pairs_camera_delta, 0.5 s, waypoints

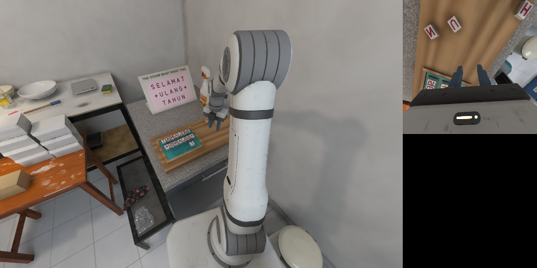R 68 -38 781, 0 70 72, 87 35 -34, 34. Base. Head -17 46. Camera 637, 0 -70 -72

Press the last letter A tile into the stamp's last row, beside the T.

position x=+141 y=-57 z=+74 rotation rx=+0.5 ry=-24.6 rz=-25.5
